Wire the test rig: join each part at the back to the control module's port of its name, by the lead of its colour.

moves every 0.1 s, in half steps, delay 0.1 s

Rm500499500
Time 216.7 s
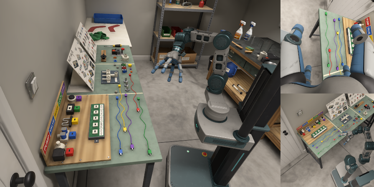C537 R553641491467573440414503551160t500407658i593500658m500593658r407500658e632587514

Rm500497500
Rm500477507
Rm500477506
Rm500477505
Rm500476503
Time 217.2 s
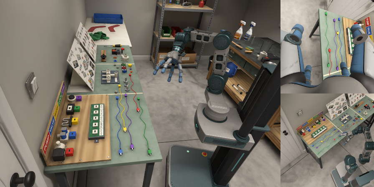C537 R553641491467573440414503551146t500407658i593500658m500572663r407500658e632587514

Rm500476501
Rm500476500
Rm500477498
Rm500477497
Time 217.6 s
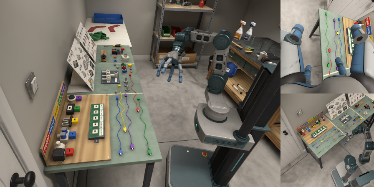C537 R553641491467573440414503551122t500407658i593500658m500548665r407500658e632587514

Rm500477495
Rm500478494
Rm500478492
Rm500479491
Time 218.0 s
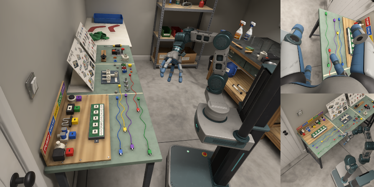C537 R553641491467573440414503551096t500407658i593500658m500522659r407500658e632587514

R500498500m500480489
R500488500m500481488e500488500
R500472500m500482487e500470500
R500458500m500483486e500458500
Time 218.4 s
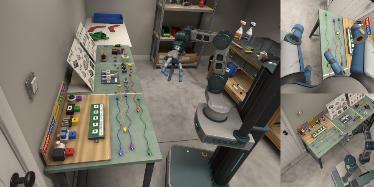C537 R553639491467573440414503551072t500407658i593500658m500498647r407500658e632586514

R500452500m500484485e500456500
R500456500m500488486e500456500
R500468500m500492489e500462500
R500484500m500495491
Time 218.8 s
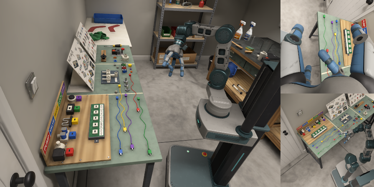C537 R553630491467573441414503551055t500407658i593500658m500481631r407500658e632577514

R500496500m500497492
Rm500498492
Rm500498493
Rm500499493
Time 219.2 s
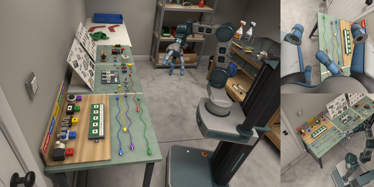C537 R553629491467573440414503551051t500407658i593500658m500477621r407500658e632575514

Rm500499492
Rm500499493 B501500497
Rm500500493 B503500488
Rm500500493 B506500474
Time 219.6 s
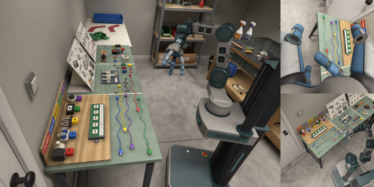C537 R552628491466573441415503552050t500407658i593500658m500476613r407500658e632575514

Rm500500493 B508500460
R500500502m500500492 B511499449
R501500502m500501493 B513499440
Rm500501493 B515499434
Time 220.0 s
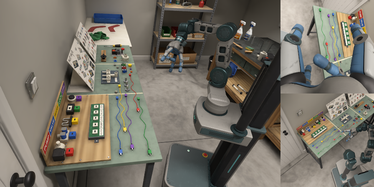C537 R553628505459573446422503563050t500407658i593500658m500476604r407500658e635575516

B516499430
B517499427
B517499426
B516499428
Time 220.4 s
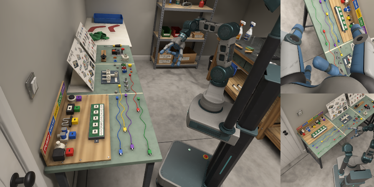C537 R559629531447573457440503580051t500407658i593500658m500476599r407500658e641575522

B515499433
B514499441
B512499451
B509500462
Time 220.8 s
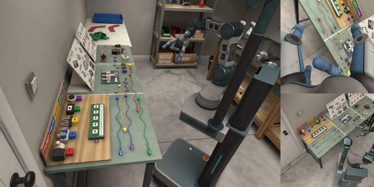C537 R567629549440573468456503590051t500407658i593500658m500476599r407500658e646575525

B506500474
B503500487
R499500499 B504500497
B512500501
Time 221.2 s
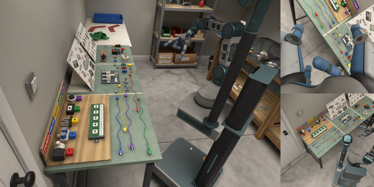C537 R570629553438573471460503592051t500407658i593500658m500476599r407500658e648575525

B525500501
B537500500
B547500500
B555500500
